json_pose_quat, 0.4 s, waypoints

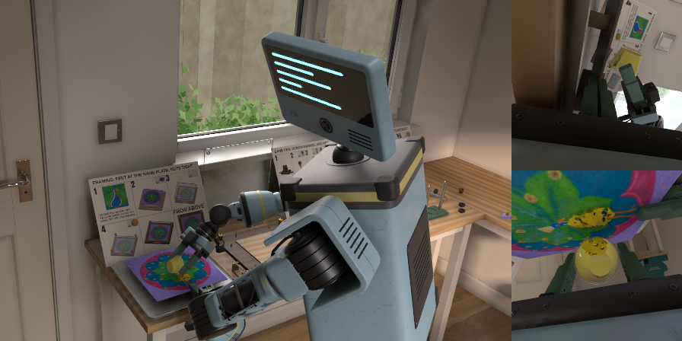R 578 -116 83, 33 69 -65, -90 43 0, 59. L 504 -95 36, 86 -51 0, 0 0 100, 2. Base. Camera -225 1165 1051, 37 -85 -38, -90 -43 8
{"right": {"position": [0.578, -0.116, 0.083], "rotation": [0.356, -0.486, 0.766, 0.224], "gripper": 0.059}, "left": {"position": [0.504, -0.095, 0.036], "rotation": [0.613, 0.615, 0.351, 0.350], "gripper": 0.002}, "base": [0.000, 0.000, 0.000]}

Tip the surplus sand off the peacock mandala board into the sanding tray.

{"right": {"position": [0.570, -0.102, 0.083], "rotation": [0.372, -0.480, 0.759, 0.236], "gripper": 0.057}, "left": {"rotation": [0.613, 0.614, 0.351, 0.351], "gripper": 0.000}}
